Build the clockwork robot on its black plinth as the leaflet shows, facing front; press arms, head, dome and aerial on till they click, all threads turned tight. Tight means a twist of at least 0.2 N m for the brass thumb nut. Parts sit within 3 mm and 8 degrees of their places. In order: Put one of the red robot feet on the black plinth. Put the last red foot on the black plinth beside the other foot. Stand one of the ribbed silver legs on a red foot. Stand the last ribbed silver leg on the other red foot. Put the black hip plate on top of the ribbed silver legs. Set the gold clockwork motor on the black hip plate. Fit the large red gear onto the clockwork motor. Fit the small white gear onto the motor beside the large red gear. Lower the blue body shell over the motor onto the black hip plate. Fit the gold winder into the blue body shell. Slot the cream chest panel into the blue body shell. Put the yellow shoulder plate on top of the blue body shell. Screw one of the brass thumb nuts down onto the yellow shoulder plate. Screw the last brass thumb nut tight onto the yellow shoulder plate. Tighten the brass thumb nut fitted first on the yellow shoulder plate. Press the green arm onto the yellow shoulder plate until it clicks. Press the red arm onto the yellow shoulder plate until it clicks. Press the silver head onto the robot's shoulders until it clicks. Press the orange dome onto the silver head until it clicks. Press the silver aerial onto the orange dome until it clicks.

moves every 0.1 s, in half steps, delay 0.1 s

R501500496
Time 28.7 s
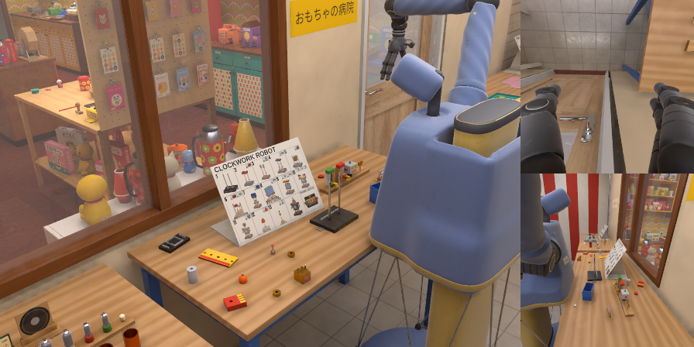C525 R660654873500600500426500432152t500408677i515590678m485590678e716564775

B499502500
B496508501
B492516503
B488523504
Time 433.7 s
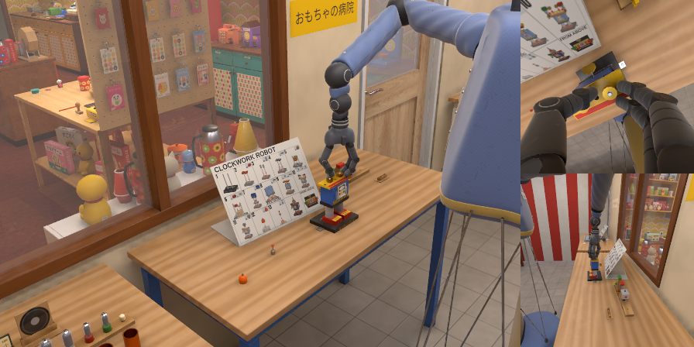C525 R565696679500600500597500523030t500473676i515525678m485526678e631563748

R500504498
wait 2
Rt500504500i500496500m500496500
hold
Rt500504500i500495500
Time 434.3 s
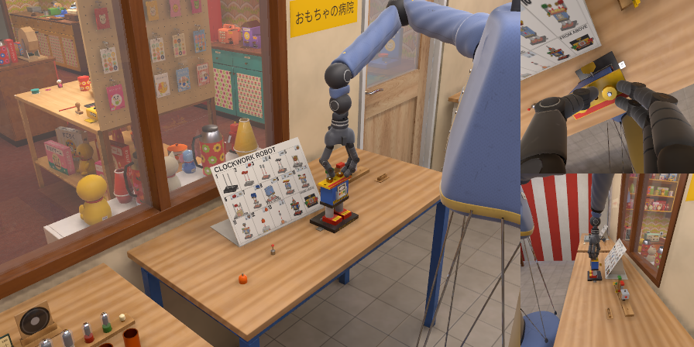C525 R565696679500600500597500523025t500476676i515523678m485523678e631563748

Rt500504500i500496500m500496500
Rt500504500i500496500
R501504496500500500500t500504500i500496500m500496500
Rt500504500i500501500m500496500
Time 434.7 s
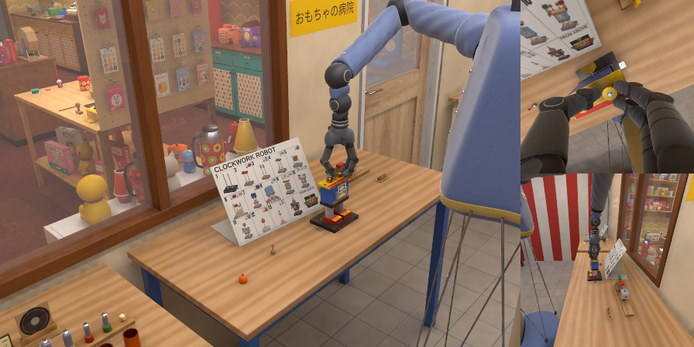C525 R565696679500600500597500523017t500480676i515519678m485520678e631563748

Rt500504500i500501500m500501500
Rt500504500
Rt500506497i500493498m500494498
Rt500517492i500484494m500484494
Rt500526486i500476490m500476490
R502502498500506500500t500526486
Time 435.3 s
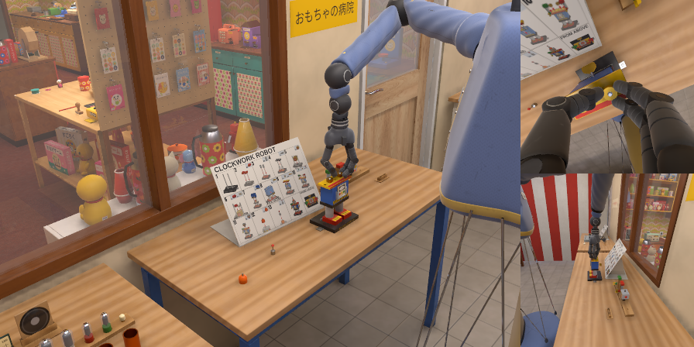C525 R564696679500600500597500523012t500484675i515518677m485518677e631564748

R502502498500520500500
R500500498500532500500
R500500498500536500500
R502500498500540500500
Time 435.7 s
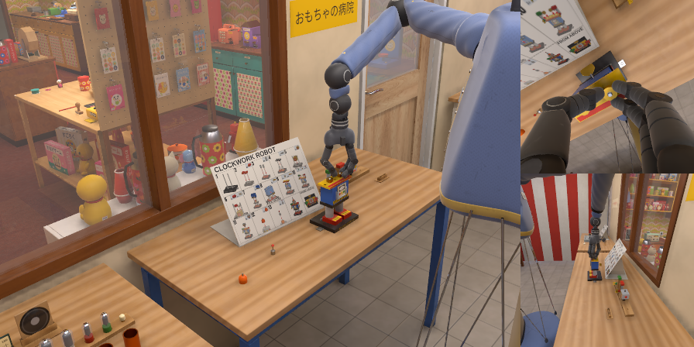C525 R564696679500600500600500507010t500484675i515517677m485517677e631565749

R503500497500544500500
R503500497500546500500e504502501
R503500497500542500500
R503500497500538500500
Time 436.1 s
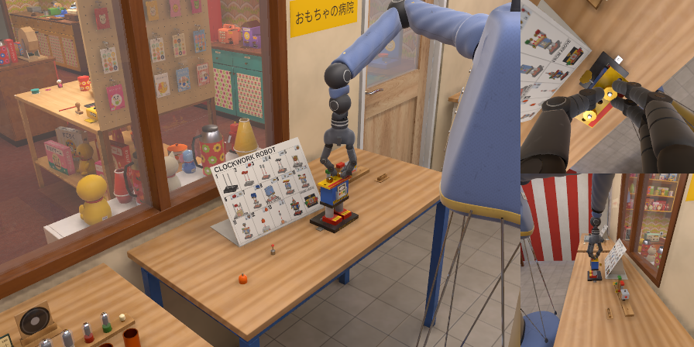C525 R564696680500600500597500474010t500484675i515517677m485517677e632566749

R501500496500538500500
R501500496500538500500
R501500494500536500500e500502500
R503500495500536500500
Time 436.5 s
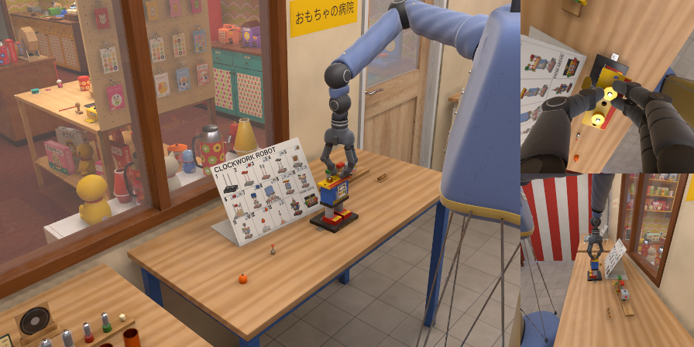C525 R565696680500600500587500451010t500484675i515517677m485517677e633567749

R501500494500538500500
R501500494500538500500
R501500494500538500500e505500503
R501500494500538500500
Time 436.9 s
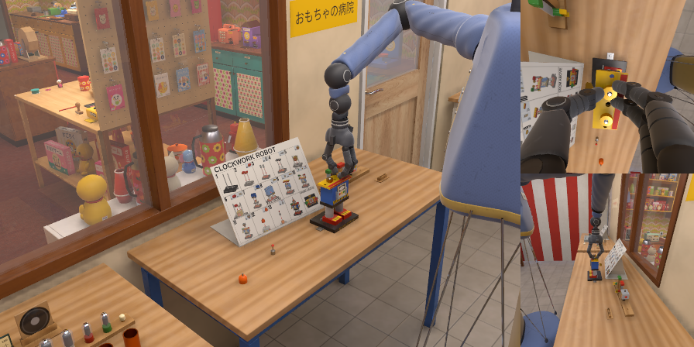C525 R565696680500600500568500427010t500484675i515517677m485517677e633567749

R501500494500536500500
R501500494500536500500
R501500494500538502500
R501500494500534502500
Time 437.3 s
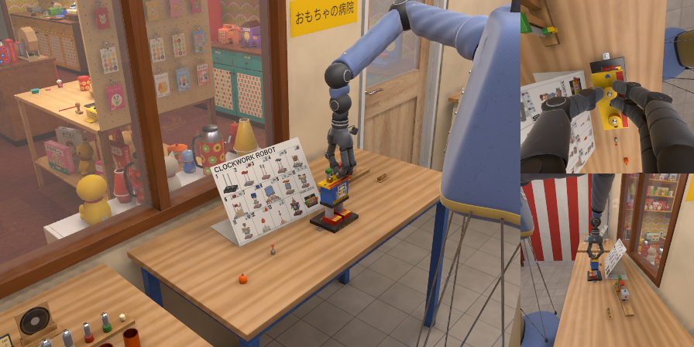C525 R565696680500600500549500413010t500484675i515517677m485517677e633568749

R499500494500526500500e498498500
R499500494500518500500
R499500494500514500500
R499500494498512500500
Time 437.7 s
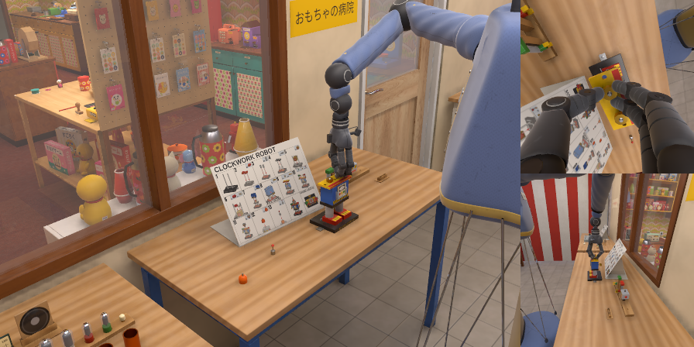C525 R565696680500600500529500404010t500484675i515517677m485517677e634568749

R499500494498512500500
R500500492500514500500
R500500492500514500500
R499500494500514502500
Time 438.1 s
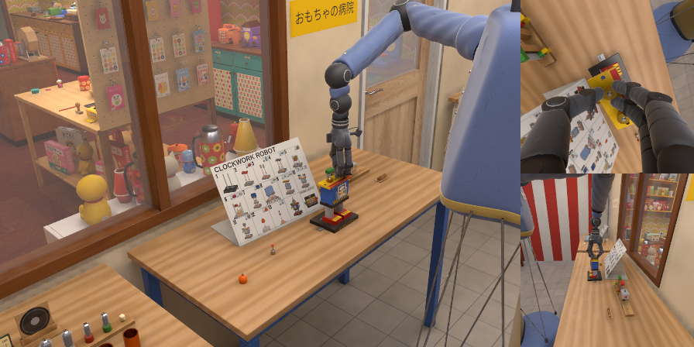C525 R565696680500600500521500402010t500483675i515516677m485516677e634569750

R499500494500514502500
R499500494500512500500
R497500493500512500500
R497500493500514500500
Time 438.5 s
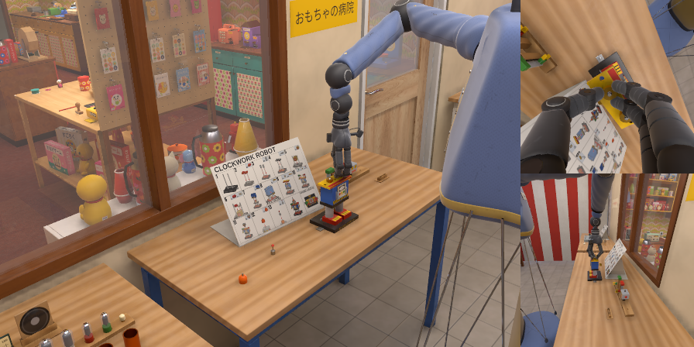C525 R565696680500600500512500401010t500483675i515516677m485516677e634569750

R499500494500514500500
R499500494498514500500
R499500494498514502500e502498498
R499500494500514502500
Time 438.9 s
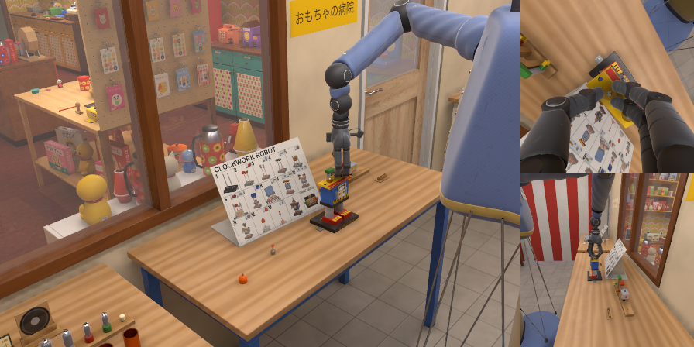C525 R565696680501600500502500400010t500483675i515516677m485516677e634569750

R497500493500514500500
R497500493500514500500
R497500493500516502500
R499500494500518502500
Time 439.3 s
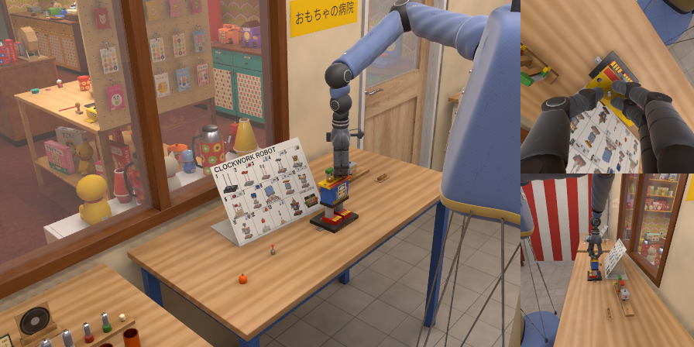C525 R566696680500600500494500400010t500483675i515516677m485516677e634569750

R497500493500518500500
R497500493498518500500
R497500493498520500500
R499500494500520502500
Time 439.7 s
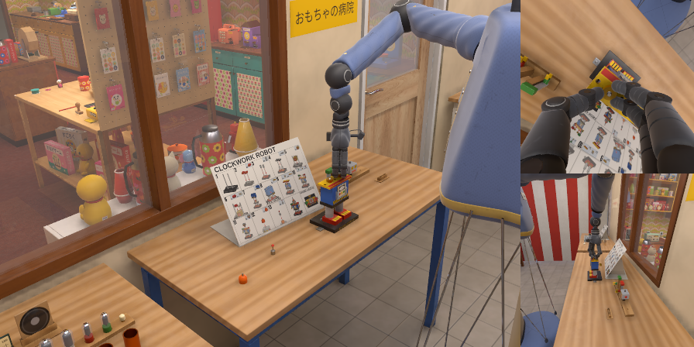C525 R566696680501600500479500402010t500483675i515516677m485516677e634570750

R497500493500518502500
R497500493500518500500
R497500493500520500500
R497500493500520502500e502494500
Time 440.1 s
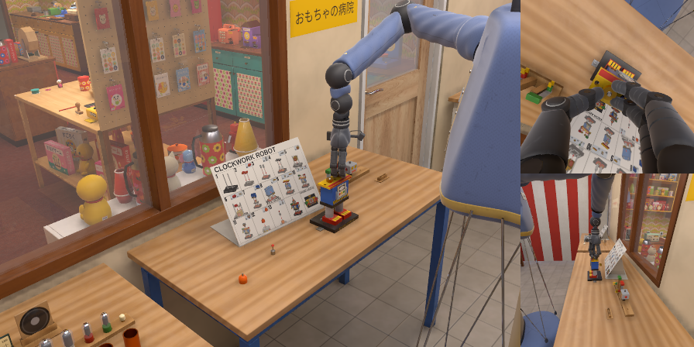C525 R566696680501600500466501406010t500483675i515516677m485516677e634571750

R497500493500520502500
R497500493500518500500
R500500498500498500500t500527486i500482492m500480492
hold
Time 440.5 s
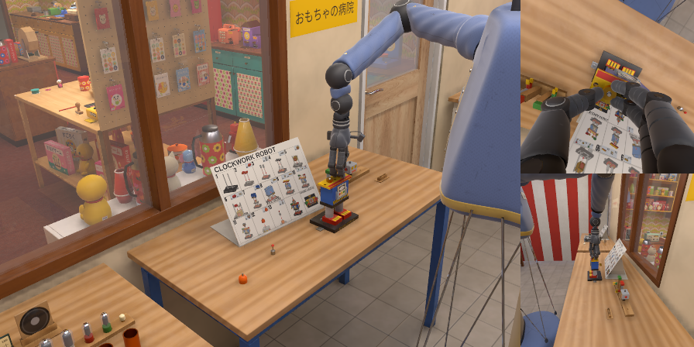C525 R566696680501600501457501410011t500483675i515515676m485517677e634570750

hold
hold
hold
R499500496500488500500t500522489i500485494m500483493
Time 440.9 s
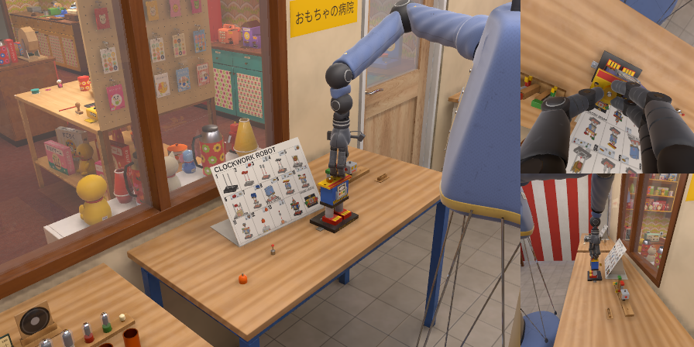C525 R566696680500600500460500408011t500483675i515516677m485517677e635570750

R499500496500476500500t500509497i500494498m500493498
R498500498500484500500t500499500i500501500m500501500
Rt500498500i500501500m500502500
R499498496t500497500i500502500m500503500
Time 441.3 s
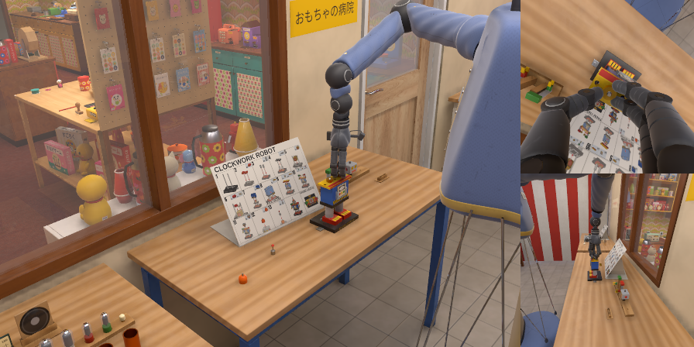C525 R566696680500600500471500404015t500481676i515518677m485518677e635570750

R499496496500498500500t500496500i500503500m500504500
R499498496500484500500t500494500i500506500m500506500
R499500496500472500500i500507500e500496500
R500502498500480500500t500497501i500505501m500504501
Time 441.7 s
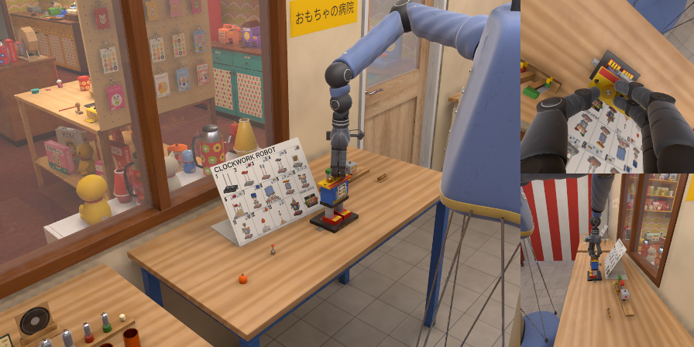C525 R565696680500600500479500402024t500476676i515522677m485523677e634570750

R500504498i500502501
R501504496500498500500t500499501
Rt500499500
hold
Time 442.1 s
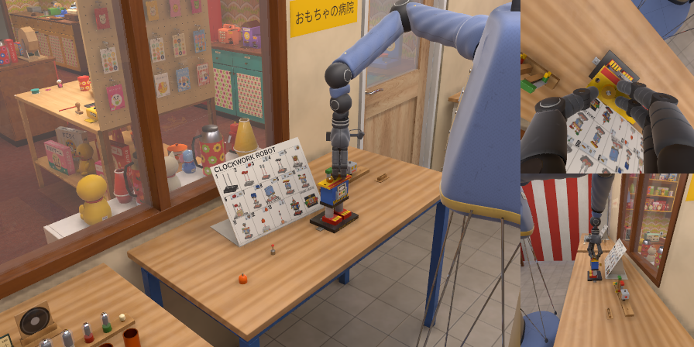C525 R565696680500600500485500401029t500473677i515525678m485525678e634569750

hold
Rt500505500i500495500m500495500
hold
Rt500505500i500495500m500495500
Rt500505500i500495500m500495500
Rt500505500i500495500m500495500
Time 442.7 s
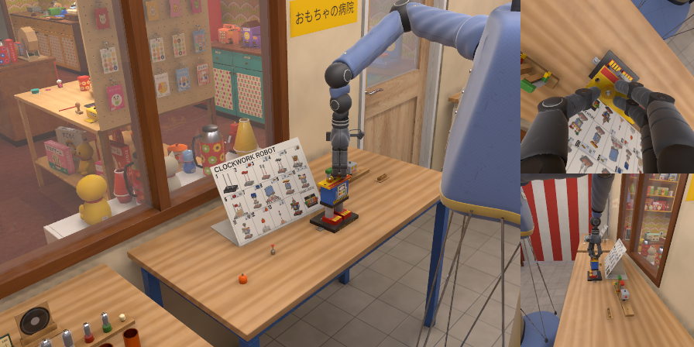C525 R565696680500600500485500401020t500478676i515520678m485520678e634569750

Rt500505500i500495500m500495500
Rt500499500i500501500m500495500
Ri500501500m500495500
Rt500507497i500494498m500496498
Rt500519493i500485495m500489495
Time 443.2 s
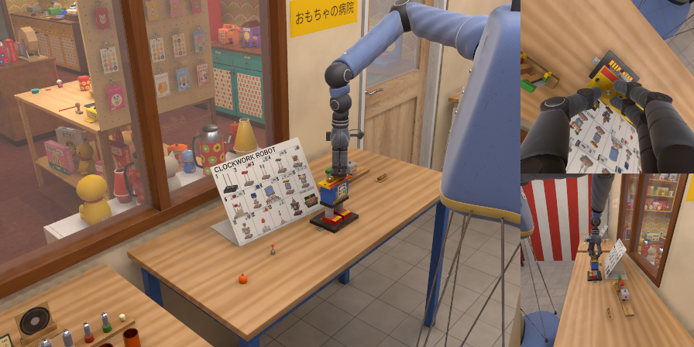C525 R565696680500600500485500401015t500479677i515519678m485515678e634569750

Rt500529486i500478491m500481491
Rt500531485i500476490m500479490
R501502496500504500500
R501502496500512502500t500529485
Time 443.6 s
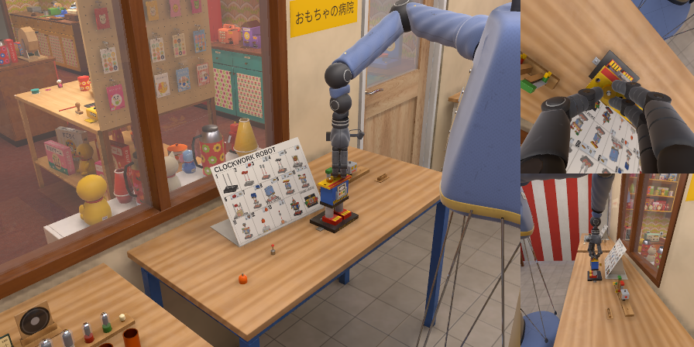C525 R565696680501600500484500401010t500482676i515517678m485513677e634569750

R501502496500518502500
R503502497500518500500
R501502496500518500500
R501502496500520500500e500496500
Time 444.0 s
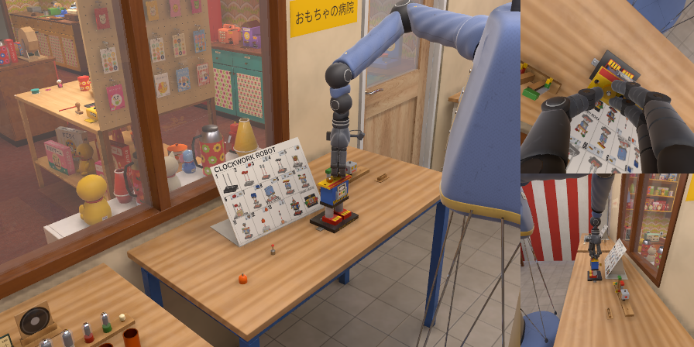C525 R565696680500600500472500404010t500482676i515516678m485514677e635570750

R501502496500516500500
R501502496500512500500
R501502496500510500500
R501502496500508500500
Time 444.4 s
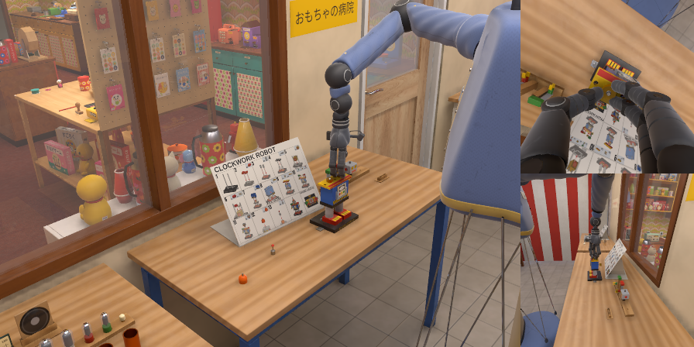C525 R566696680500600500464500407010t500482676i515516678m485514677e634569750

R500500498500498500500
hold
hold
hold
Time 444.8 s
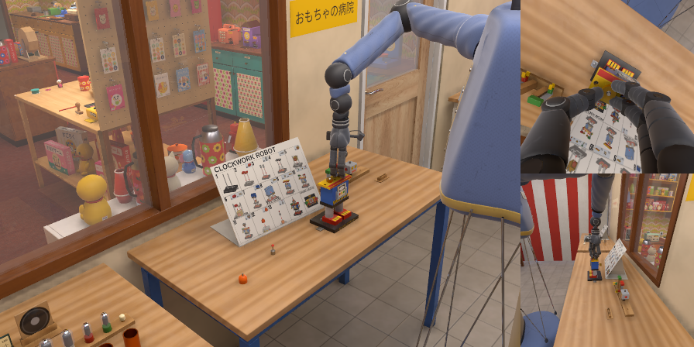C525 R566696680501600500465500406010t500482676i515516678m485514677e634570750

hold
R501500496500490500500t500515494i500489496m500488496
R500500498500480500500t500499500i500499500m500499500
R500500498502486500500t500499500i500501500m500501500
Rt500498500i500502500m500503500
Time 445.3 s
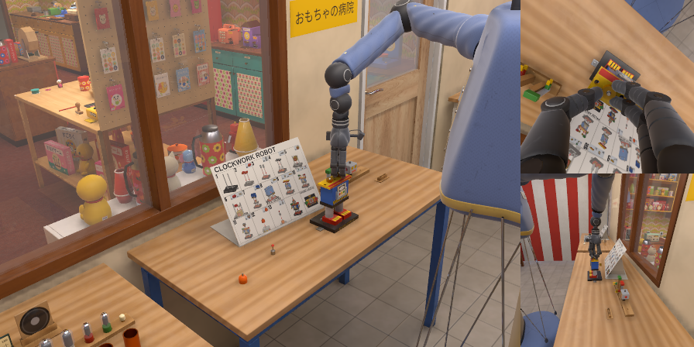C525 R565696680501600499474500403013t500480676i515517678m485515678e635570750

R500500498500500500500t500497500i500503500m500504500
R500496498t500492500i500508500m500510500
Rt500492500i500510500m500512500
Rt500495500i500509499m500508500
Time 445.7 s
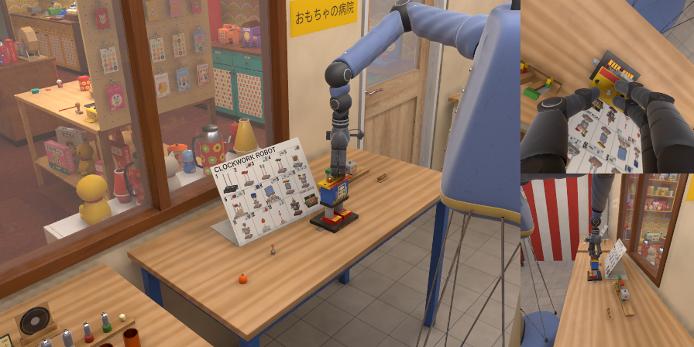C525 R565695680500600500475500403025t500475676i515523678m485522678e635569750

Rt500498500i500504500m500503500
Ri500501500
R501498496i500499500
R499482494
R496468491500498500500i500499500
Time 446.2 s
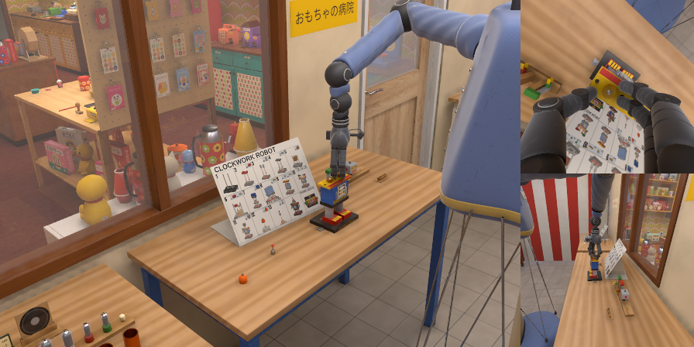C525 R565695680501600500475500403034t500471676i515529678m485528678e635568750

R482470478500496500500e475476491
R469482465500496500500
R460492459502496500500
R462500459502496500500
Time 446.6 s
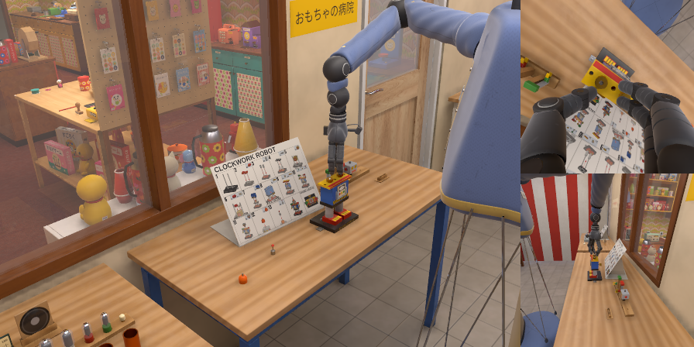C525 R560689675500600500477500403034t500471676i515528678m485528678e626565747

R472504469
R486508481
R494508489
hold
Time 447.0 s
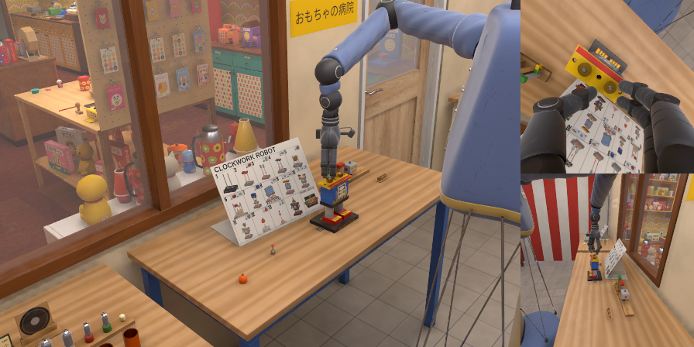C525 R555690670500600500479501402034t500471676i515528678m485528678e619566744

hold
hold
hold
R501512496500498500500t500502500i500499500m500498500
R503524497t500507498i500495499m500495499
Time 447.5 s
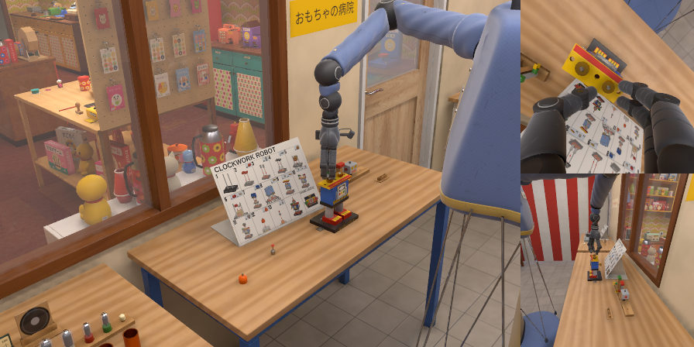C525 R554691669500600500479500402033t500472676i515528678m485527678e619567744

R503524497t500503500i500498500m500498500
R501518496t500507498i500494499m500494499
R501514496t500497501i500501501m500501501
R501510496
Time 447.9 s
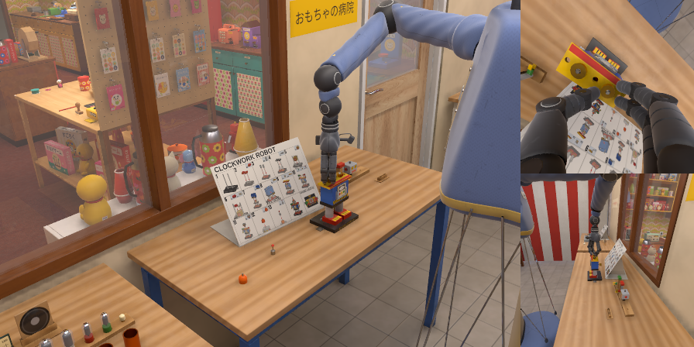C525 R555696669500600500480500402023t500477675i515523677m485523678e618570744

hold
hold
Rt500504500i500497500m500496500
Ri500496500
Rt500505500i500496500m500495500
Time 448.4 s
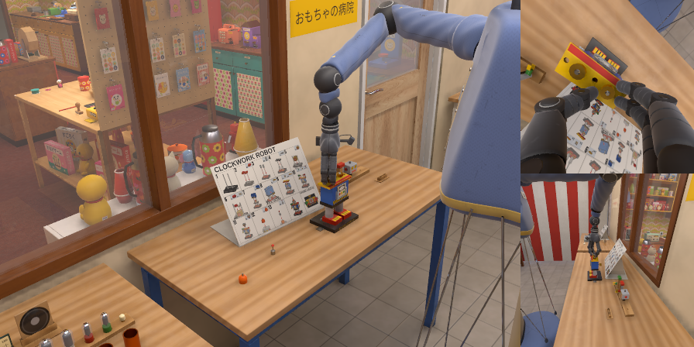C525 R555696669500600500480500402025t500475676i515523678m485523678e618570744

Rt500504500i500496500m500501500
Rt500499500i500496500
Rt500499500i500496500
Ri500496500
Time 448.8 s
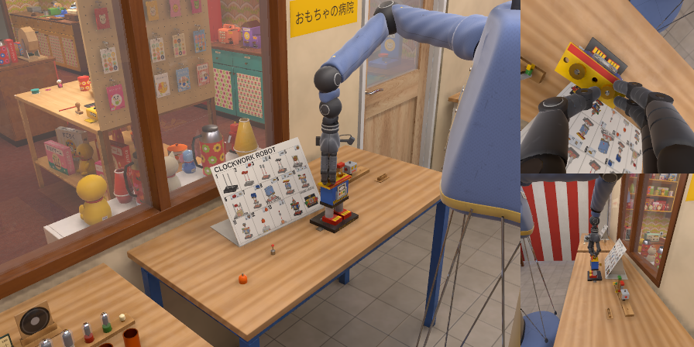C525 R555696669500600500480500402021t500477677i515518678m485523678e618570744

Ri500495500
R502502498t500501500i500499500m500499500
Rt500512496i500493497m500491497e502496500
Rt500523490i500485493m500483494
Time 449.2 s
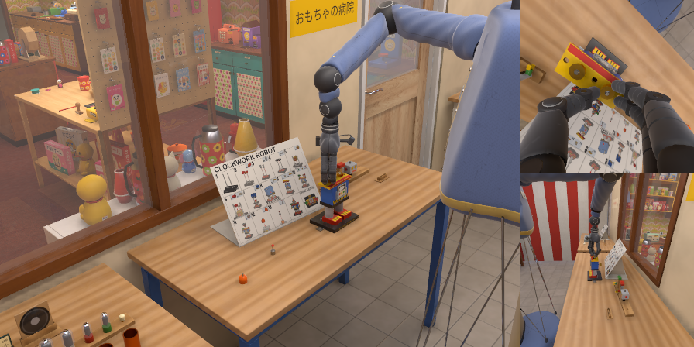C525 R555696669500600500480500402017t500478676i515516678m485521677e618569744

Rt500528486i500478490m500479491
R499500496500502500500i500478490m500485494
R501500496500508500500t500526487i500477490m500485494
R501500496500514502500i500477490
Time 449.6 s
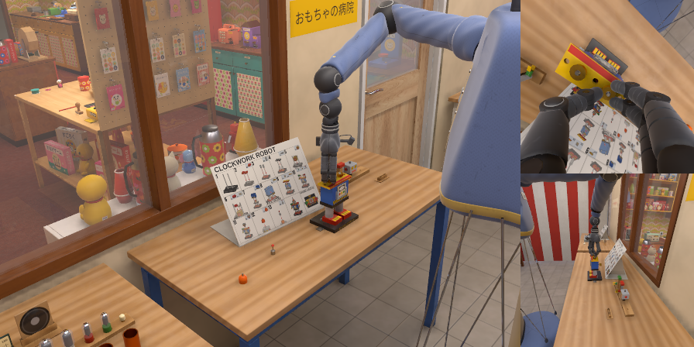C525 R555696669500600500478500402011t500481675i515515677m485514675e618569744

R501500496500518502500
R501500496500518500500
R501500496500518500500
R501500496500518500500
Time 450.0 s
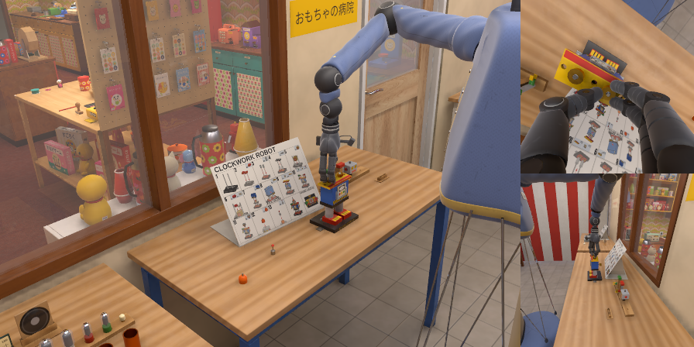C525 R555696669500600500464500407010t500481675i515514677m485515675e619570744

R501500496502518500500
R501500496502518500500e498498500
R501500496500514500500
R501500496500510500500
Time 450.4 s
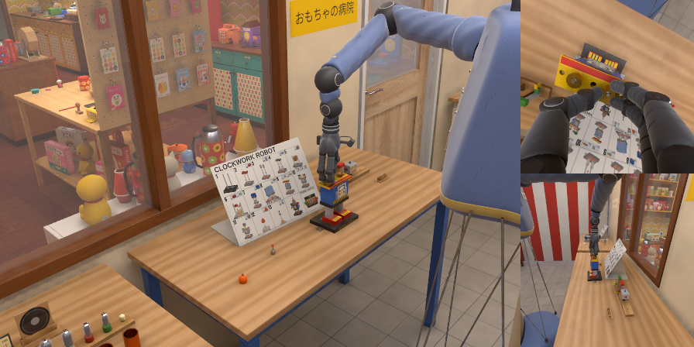C525 R555696669500600500453500411010t500481675i515514677m485515676e619571744

R501500496500508500500
R501500496500508500500m500484493
R501500496500506500500
R501500496500506500500
